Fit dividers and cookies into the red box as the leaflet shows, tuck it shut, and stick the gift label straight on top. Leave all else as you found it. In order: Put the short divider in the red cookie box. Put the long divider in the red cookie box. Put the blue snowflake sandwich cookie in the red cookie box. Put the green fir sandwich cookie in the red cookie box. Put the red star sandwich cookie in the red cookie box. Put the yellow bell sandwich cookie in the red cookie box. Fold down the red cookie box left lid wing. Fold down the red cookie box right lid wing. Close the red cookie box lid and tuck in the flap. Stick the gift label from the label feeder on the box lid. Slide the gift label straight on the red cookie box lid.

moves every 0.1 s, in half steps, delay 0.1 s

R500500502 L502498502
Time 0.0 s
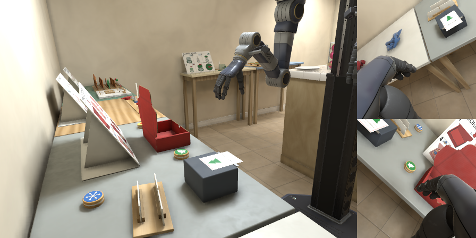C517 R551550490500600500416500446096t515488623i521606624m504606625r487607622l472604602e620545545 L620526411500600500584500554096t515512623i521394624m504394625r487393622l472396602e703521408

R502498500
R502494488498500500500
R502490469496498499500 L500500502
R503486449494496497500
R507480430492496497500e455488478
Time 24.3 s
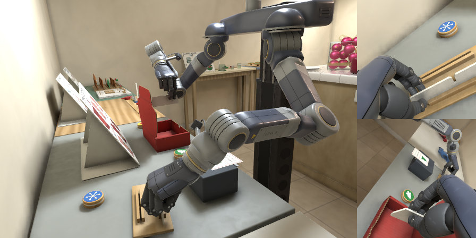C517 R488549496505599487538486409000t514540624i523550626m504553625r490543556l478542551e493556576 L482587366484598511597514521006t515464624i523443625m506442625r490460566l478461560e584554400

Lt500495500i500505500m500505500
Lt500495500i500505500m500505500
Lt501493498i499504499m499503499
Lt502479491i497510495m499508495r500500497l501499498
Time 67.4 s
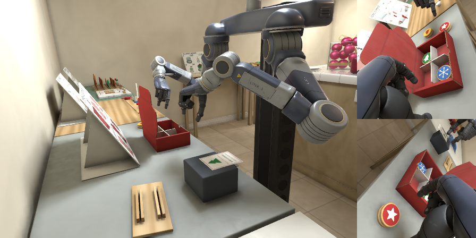C517 R473572544476595483550497413058t515497625i515596626m506543575r490540566l478539559e527560604 L509558454478597507569521431036t515489624i515418625m506457574r490460566l479461559e598554401

R504524481506474511500 L562474435513474492500
R502518486505480509500 L548482451509480495500
R503510492503488508500 L530488468506488497500e538496515
R502504498 L514494484
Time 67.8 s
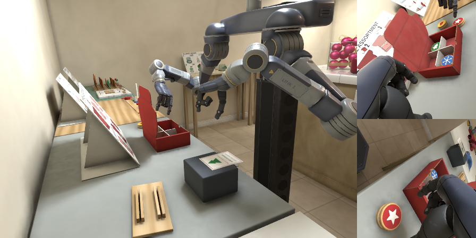C517 R474577540471594482564505423058t515497625i515596626m506543575r490540566l478539559e525559604 L521553443480597512581523446036t515489624i515418625m506457574r490460566l479461559e612555407

L505498495500498498500
R502500500
hold
hold
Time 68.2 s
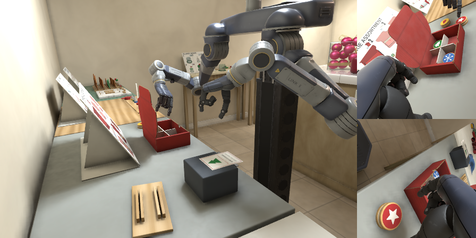C517 R474577539470594482565505424058t515497625i515596626m506543575r490540566l478539559e525559604 L522553441481597512582523448036t515489624i515418625m506457574r490460566l479461559e613554407

hold
R502498502
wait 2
R500508502t500502500i500497500
R500520502t500503500i500496500
R500536502500498498500i500496500
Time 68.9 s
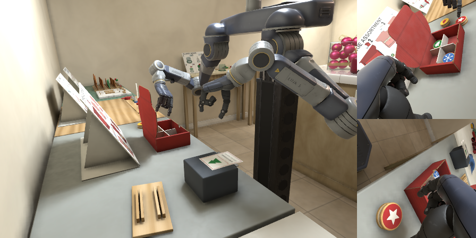C517 R474578540470594482565505424057t515497625i515595626m506543575r490540566l478539559e526560603 L522553441481597512582523448036t515489624i515418625m506457574r490460566l479461559e613554407

R500548502t500503500i500496500
R500550500i500496500
R500546500t500502500i500496500
R502534502t500502500i500496500
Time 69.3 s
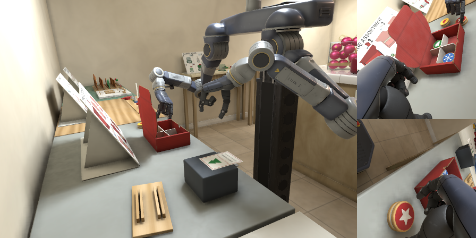C517 R473587540472594481565505424050t515501625i515590626m506543575r490540566l478539559e529563601 L522553441481597512582523448036t515489624i515418625m506457574r490460566l479461559e613554407

R502520502i500496500
R502508500t500502500i500496500
Ri500496500
Rt500502500i500496500
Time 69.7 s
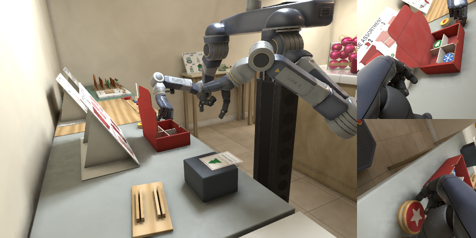C517 R473593540472594481565505424045t515504625i515584626m506543575r490540566l478539559e532565599 L522553441481597512582523448036t515489624i515418625m506457574r490460566l479461559e613554407

Ri500496500
Rt500502500i500495500
Ri500495500
Rt500502500i500495500
Ri500494500
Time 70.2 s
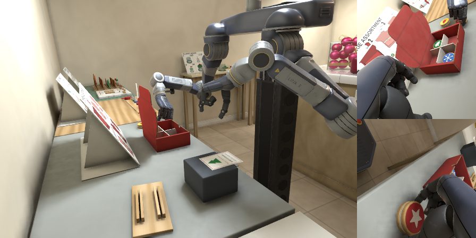C517 R473593540472594481565505425040t515506625i515578626m506543575r490540566l478539559e532565599 L522553441481597512582523448036t515489624i515418625m506457574r490460566l479461559e613554407

Rt500502500i500494500
Rt500503500i500494500
Rt500502500i500496499m500500499
Rt501507500i501492498m500500497r500500498l501500499
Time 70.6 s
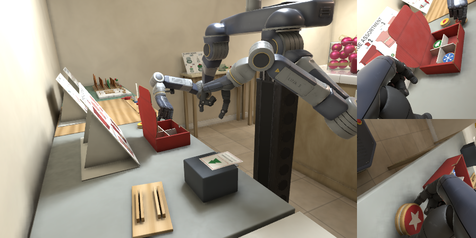C517 R473593540472594481565505425037t515507625i515574626m506543575r490540566l478539559e532565599 L522553441481597512582523448036t515489624i515418625m506457574r490460566l479461559e613554407

R500498500t500512499i501488497r500500497l501500497
R500490500t500513500m500500497
R502478498t500514499i501488498m500500497r500500497e491490509
R499460490i501487498m500500497r500500497l501500498e477484511
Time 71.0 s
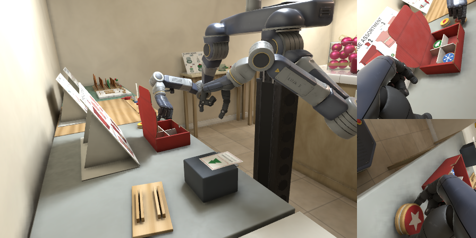C517 R473590539472594481565505424035t515508625i515572625m506544571r490540563l479539557e530564600 L522553441481597512582523448036t515489624i515418625m506457574r490460566l479461559e613554407

R495444478m500500497l501501498e461482509
R491434461m500500497r500500497l500501498e442476504
R487432445e429472497
R489442431i502487497m500500497r500501497l500500498e426472488
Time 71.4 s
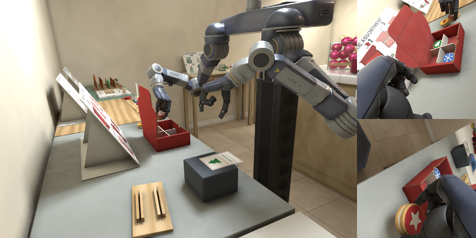C517 R471577531472594482565505425035t515508625i515572626m506544567r490540560l479540554e518558601 L522553441481597512582523448036t515489624i515418625m506457574r490460566l479461559e613554407

R492456422e429476479
R497474414m500500497r500501498l500501498e435484468
R502488407e442490459
R505496402e445492453
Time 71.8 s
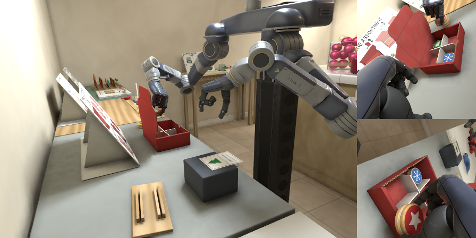C517 R469571515472594482565505425035t515507624i515571625m506544564r490541557l478541552e506555597 L522553441481597512582523448036t515489624i515418625m506457574r490460566l479461559e613554407

R507500402m500501499r499501499l500501499e449492448
R509506404e454494444
R514512407e462496442
R519522415m500501500r500502499e473500447
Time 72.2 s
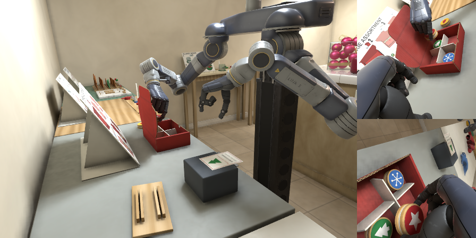C517 R471572491472594482565505425036t515507624i515571625m506545563r490542556l478542551e492552582 L522553441481597512582523448036t515489624i515418625m506457574r490460566l479461559e613554407

R522526424
R519522445
R512514468
R506508487
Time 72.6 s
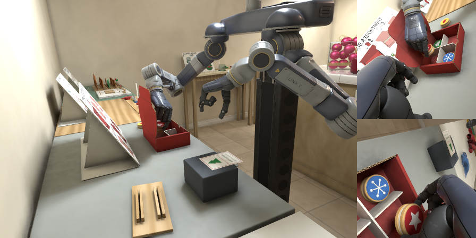C517 R475576478472594482565505425036t515507624i515571625m506545563r490543556l478542551e490553574 L522553441481597512582523448036t515489624i515418625m506457574r490460566l479461559e613554407

hold
hold
hold
hold
hold
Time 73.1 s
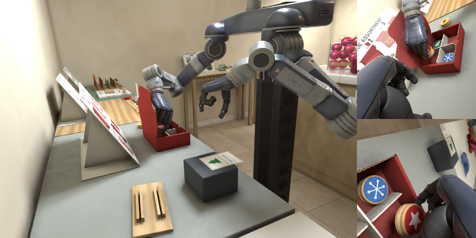C517 R475577477472594481565505425036t515507624i515571625m506545563r490543556l478542551e490553573 L522553441481597512582523448036t515489624i515418625m506457574r490460566l479461559e613554407

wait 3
R500502502
R502508500
R502518498
R502526498
R502532498498500502500
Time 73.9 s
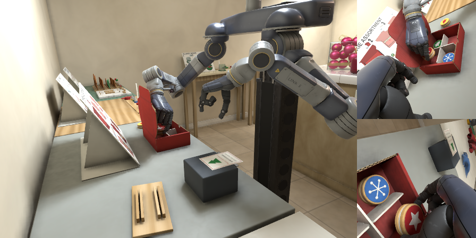C517 R475579477472594481565505424036t515507624i515571625m506545563r490543556l478542551e490554573 L522553441481597512582523448036t515489624i515418625m506457574r490460566l479461559e613554407

R502536498
R500536500
R498532502
R500524502
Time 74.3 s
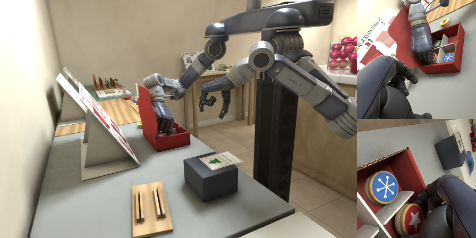C517 R475587476471594481565505424036t515507624i515571625m506545563r490543556l478542551e494558573 L522553441481597512582523448036t515489624i515418625m506457574r490460566l479461559e613554407

R502518502e502502502
R502512500
hold
R502502502
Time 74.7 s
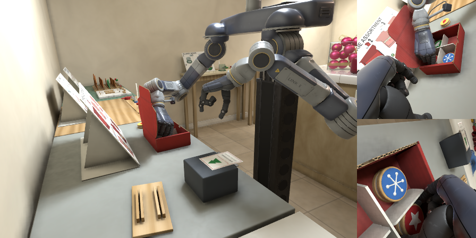C517 R475592476471594481565505424036t515507624i515571625m506545563r490543556l478542551e495559573 L522553441481597512582523448036t515489624i515418625m506457574r490460566l479461559e613554407

R502500502
hold
hold
Rt500507500i501494499
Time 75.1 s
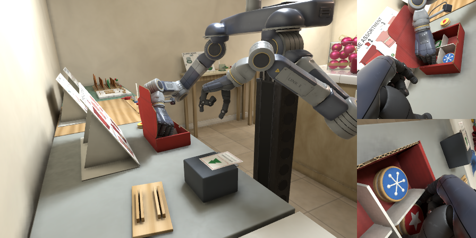C517 R475592476471594481565505424036t515507624i515571625m506545563r490543556l478542551e495559574 L522553441481597512582523448036t515489624i515418625m506457574r490460566l479461559e613554407

Rt499500500i500499500
Rt500498500i500501500
Rt500497500i500503500
hold
hold
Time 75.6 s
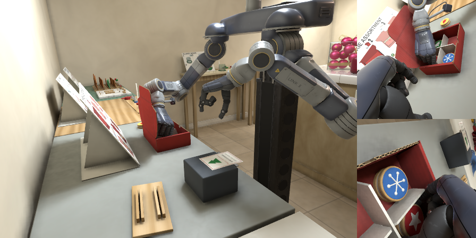C517 R475592476471594481565505424040t515504624i515574626m506545563r490543556l478542551e495559573 L522553441481597512582523448036t515489624i515418625m506457574r490460566l479461559e613554407

Rt500501500
Rt500503500i500501500
R502496502t500505500
R502490502t500505500
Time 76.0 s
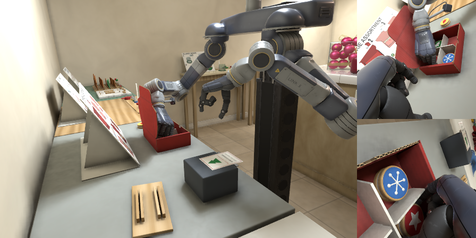C517 R475592476471594481565505424040t515505624i515575626m506545563r490543556l478542551e495559574 L522553441481597512582523448036t515489624i515418625m506457574r490460566l479461559e613554407

R502480502i500501500
R502468502t500503500
R504456501t500503500
R504446503t500503500
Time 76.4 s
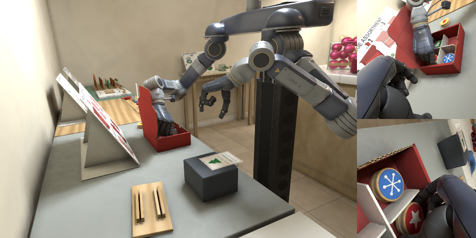C517 R475588476471594481565505424037t515509624i515577626m506545563r490543556l478542551e494558573 L522553441481597512582523448036t515489624i515418625m506457574r490460566l479461559e613554407

R504448503t500503500i500499499
R504460503i500498499
R504476503
Ri500497500
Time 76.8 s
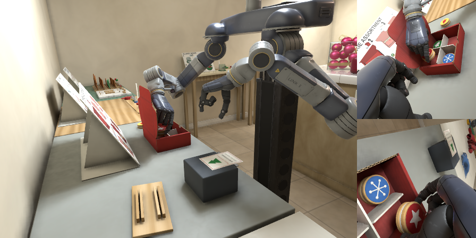C517 R476578477471594481565505424037t515510624i515577625m506545563r490543556l478542551e490554573 L522553441481597512582523448036t515489624i515418625m506457574r490460566l479461559e613554407

Rt500503500
Ri500497500
Ri500497500
R500502500i500496500
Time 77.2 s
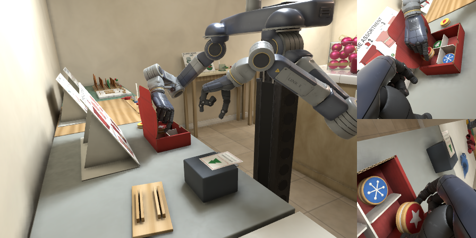C517 R476576477471594481565505424036t515510624i515577625m506545563r490543556l478542551e490554573 L522553441481597512582523448036t515489624i515418625m506457574r490460566l479461559e613554407

R500506502
R498512502
R494520503502502500500i500496500
R494530503e506506503
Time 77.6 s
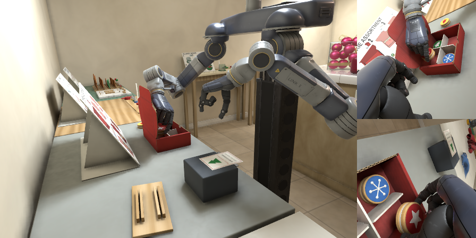C517 R475579477471594481565505424036t515510625i515576625m506545563r490543556l478542551e491554573 L522553441481597512582523448036t515489624i515418625m506457574r490460566l479461559e613554407

R496536503t500504500e511510505
R498538502e515514504
R500536502e514514502
R500530502e512510500
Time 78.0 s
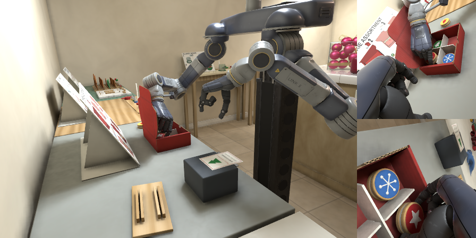C517 R474587477471594482565505424036t515510625i514576626m506545563r490543556l478542551e493557573 L522553441481597512582523448036t515489624i515418625m506457574r490460566l479461559e613554407

R500522502i501495499e508508501
R500516500
R502510500
hold
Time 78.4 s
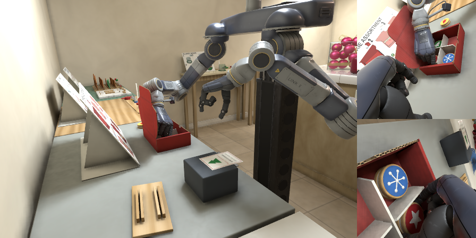C517 R474592477471594482565505424036t515509625i515575625m506545563r490543556l478542551e495559574 L522553441481597512582523448036t515489624i515418625m506457574r490460566l479461559e613554407

Rt500505500
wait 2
Rt500503500i501498500
Ri501499500
hold
Ri500499500
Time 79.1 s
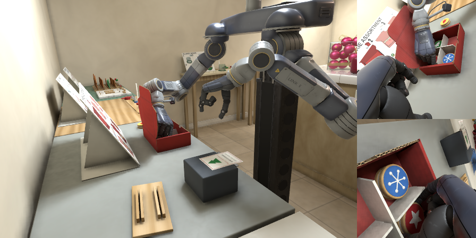C517 R474592477471594482565505424036t515509625i516576625m506545563r490543556l478542551e495559574 L522553441481597512582523448036t515489624i515418625m506457574r490460566l479461559e613554407

hold
Ri500499500
Rt500502500i500499500
hold
hold
Ri500499500
hold
Rt500501500i500500499
Ri500500499
Ri499500500
Ri500500501
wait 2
Ri500499500
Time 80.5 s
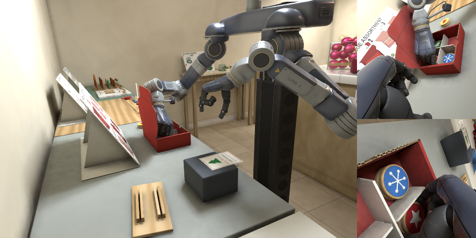C517 R474592477471594482565505424037t515509625i515578626m506545563r490543556l478542551e495559574 L522553441481597512582523448036t515489624i515418625m506457574r490460566l479461559e613554407

hold
hold
Rt500500499
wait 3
Rt500500501
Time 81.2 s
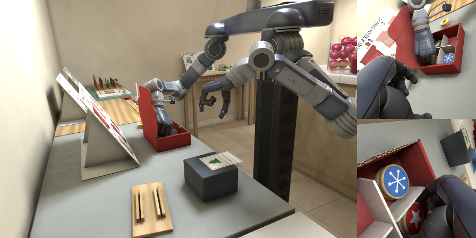C517 R474592477471594482565505424038t515509624i515578626m506545563r490543556l478542551e495559574 L522553441481597512582523448036t515489624i515418625m506457574r490460566l479461559e613554407

Rt500499501i500498499
hold
hold
hold
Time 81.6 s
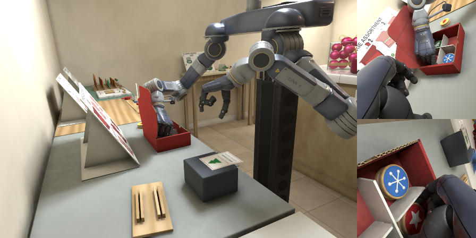C517 R474592477471594482565505424038t515507625i515576625m506545563r490543556l478542551e495559574 L522553441481597512582523448036t515489624i515418625m506457574r490460566l479461559e613554407

Rt500501500
Ri501500500
hold
Ri500501501
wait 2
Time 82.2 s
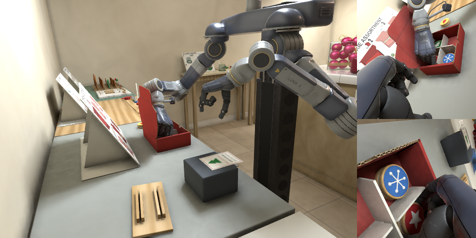C517 R474592477471594482565505424039t515508625i515577626m506545563r490543556l478542551e495559574 L522553441481597512582523448036t515489624i515418625m506457574r490460566l479461559e613554407

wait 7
Ri502503500
hold
hold
Ri502503499
Ri502503499
Ri502502500
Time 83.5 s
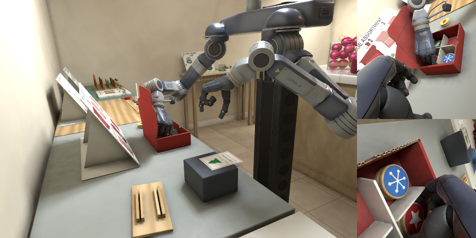C517 R474592477471594482565505424040t515508625i517581626m506545563r490543556l478542551e495559574 L522553441481597512582523448036t515489624i515418625m506457574r490460566l479461559e613554407

Ri502502500
Ri502502501
Ri502501500
Ri501500500
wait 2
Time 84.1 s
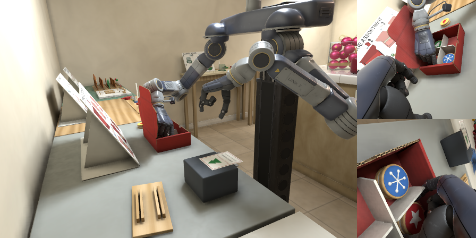C517 R474592477471594482565505424041t515508625i521583625m506545563r490543556l478542551e495559574 L522553441481597512582523448036t515489624i515418625m506457574r490460566l479461559e613554407

R500494502
R502486502
R503474504
R504462503
R504450501
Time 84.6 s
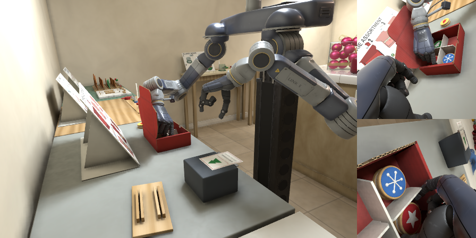C517 R474589477471594482565505424041t515508625i521583625m506545563r490543556l478542551e494558574 L522553441481597512582523448036t515489624i515418625m506457574r490460566l479461559e613554407

R504446503
R504454503
R506468501
R504484501
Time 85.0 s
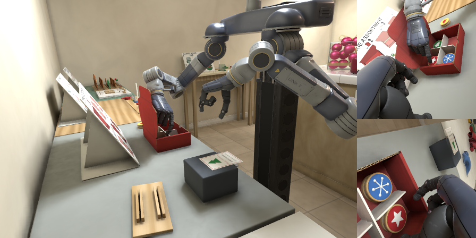C517 R475578477471594482565505424041t515508625i521583625m506545563r490543556l478542551e490554573 L522553441481597512582523448036t515489624i515418625m506457574r490460566l479461559e613554407

hold
R500498502
hold
R501498504t500496500i495506500m500499508r500497507l501497506
R498496514500504498500t500495500i495507500
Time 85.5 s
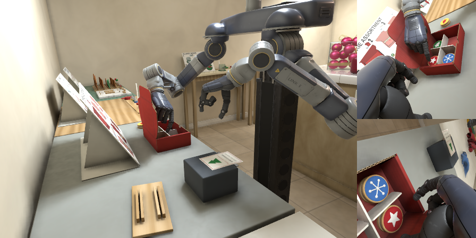C517 R475576477471594482565505424041t515508625i521583625m506545563r490543556l478542551e490553573 L522553441481597512582523448036t515489624i515418625m506457574r490460566l479461559e613554407

R496492529499510496500i495506500m500500508e507500523
R491484552499518494500m500500505r500500502e517502538
R485478571501526492500r500500502l500500502e529506549
R483474585501530490500m500499502r500500502e535506552
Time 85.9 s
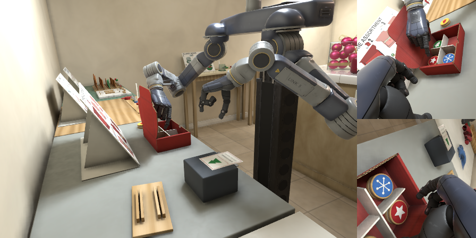C517 R473574486472595485557503418049t515503625i515591626m506544573r490540563l479539557e492554578 L522553441481597512582523448036t515489624i515418625m506457574r490460566l479461559e613554407

R482472589500532488500r500500502
R480472591502534488500r500500502l500500501
R480474591503534490500
R480474589503532490500
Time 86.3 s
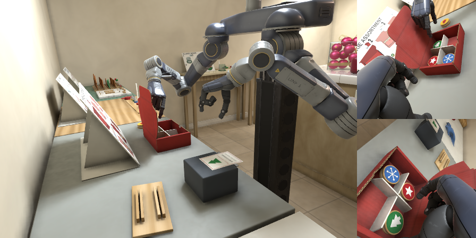C517 R469568506478597491535500406049t515503625i515591626m506544574r490540565l478539559e501556589 L522553441481597512582523448036t515489624i515418625m506457574r490460566l479461559e613554407

R477478588502532488500e530492540
R468490581500532488500
R459506574501532490500
R450524565503534490500
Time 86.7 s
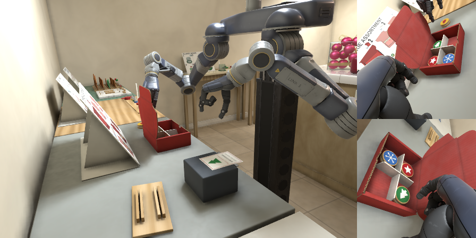C517 R463565524485599496511498401049t515503625i515591626m506543574r490540566l478539559e508555598 L522553441481597512582523448036t515489624i515418625m506457574r490460566l479461559e613554407

R441538558503534490500
R440544552503530490500
R446540548501528492500e503498506
R460528536501520494500
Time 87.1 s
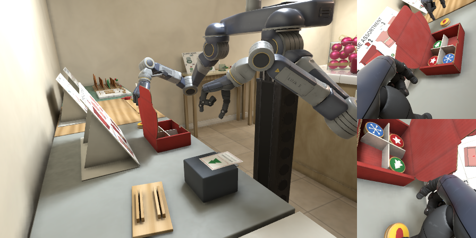C517 R451574537493600500486499401049t515503625i515591626m506543574r490540566l478539559e512557599 L522553441481597512582523448036t515489624i515418625m506457574r490460566l479461559e613554407

R475518524502514498500
R489508510
R498502502500502500500
R502498500
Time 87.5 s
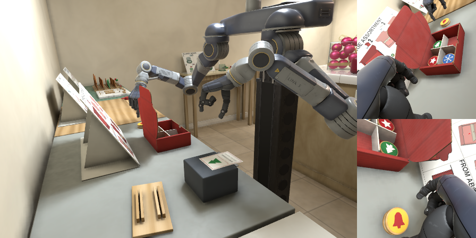C517 R446577541495600501477500403049t515503625i515591626m506543574r490540566l478539559e513557600 L522553441481597512582523448036t515489624i515418625m506457574r490460566l479461559e613554407

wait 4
R502498500
hold
hold
R502508500
R502518498
R502534498
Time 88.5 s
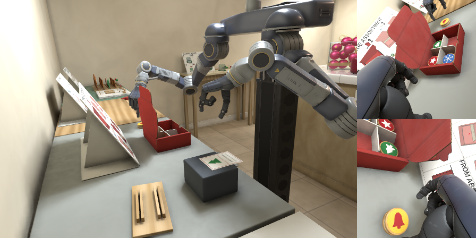C517 R446578541495600501478500403049t515503625i515591626m506543574r490540566l478539559e513557599 L522553441481597512582523448036t515489624i515418625m506457574r490460566l479461559e613554407

R504546499
R502548500500500502500
R502542500
R502530500
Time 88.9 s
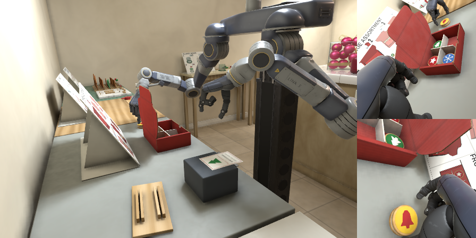C517 R446587541495600501478500403049t515503625i515591626m506543574r490540566l478539559e516561597 L522553441481597512582523448036t515489624i515418625m506457574r490460566l479461559e613554407

R502518502
R502508502
hold
hold
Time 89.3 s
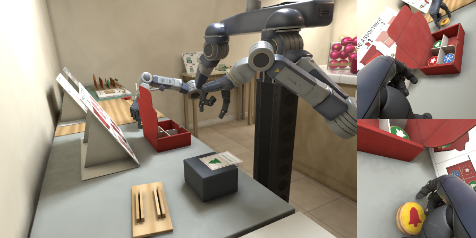C517 R446592541495600501478500403049t515503625i515591626m506543574r490540566l478539559e518563596 L522553441481597512582523448036t515489624i515418625m506457574r490460566l479461559e613554407

R502502500t500504500i500495500
R502504500
Rt500504500
Rt500504500i500495500
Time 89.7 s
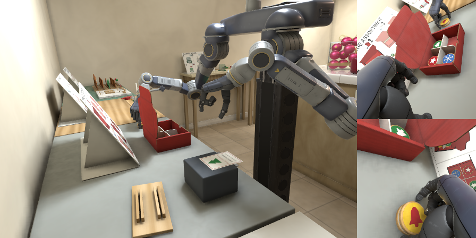C517 R446592541495600501478500403043t515507625i515586626m506543574r490540566l478539559e518563596 L522553441481597512582523448036t515489624i515418625m506457574r490460566l479461559e613554407

Rt500504500
Ri500495500
Rt500503500i500495500
Rt500503500i500495500
